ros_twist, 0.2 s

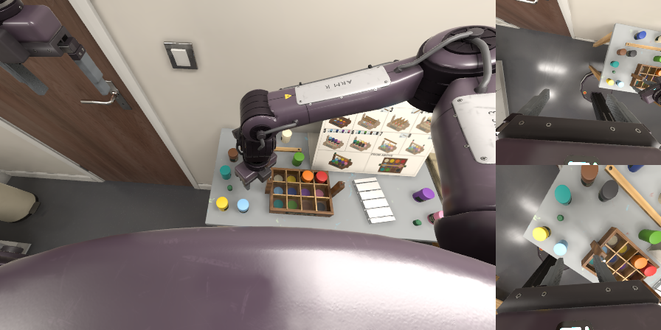R 363 -22 166, -1 -1 -100, 63 -78 0, 56. L 421 334 472, 0 0 -100, 0 -100 0, 110. Base. Head 0 62. Camera 120 1 727, 47 0 -88, 0 -100 0

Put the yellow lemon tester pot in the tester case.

right_twist: {linear: {x: -0.068, y: 0.220, z: 0.018}, angular: {x: 0.03, y: 0.01, z: -0.04}}
right_gripper: {position: 0.056}
left_twist: {linear: {x: 0.001, y: 0.002, z: -0.001}, angular: {x: 0.00, y: 0.00, z: 0.00}}
left_gripper: {position: 0.110}
cmd_vel: {linear: {x: 0.000, y: 0.000}, angular: {z: 0.00}}
head: {pan: 0.00, tilt: 0.00}
